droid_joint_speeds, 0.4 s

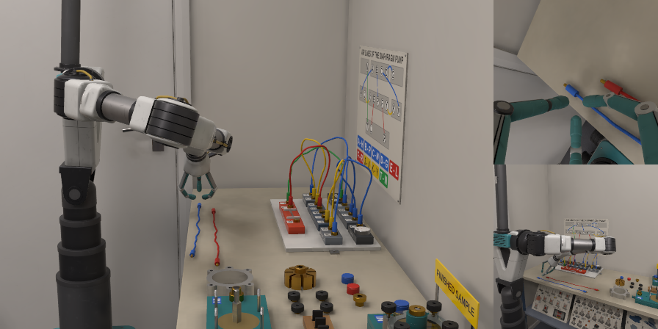R joints 90 52 -108 126 -92 35 -17, 360 45 62, 3 66 -75, -6 -75 -66, 22, tips 0 -17 200, 15 9 199, -15 9 200. Torso joints 309. Base. Camera 350 -1933 583, 8 97 -21, 100 -8 0

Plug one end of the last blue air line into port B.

[-0.05, -0.03, 0.00, -0.03, -0.01, -0.05, -0.03, 0.87, 0.000, 0.000, 0.000, 0.000, 0.000, 0.000, 0.000, 0.000, 0.000, 0.000, 0.000, 0.000, 0.000]
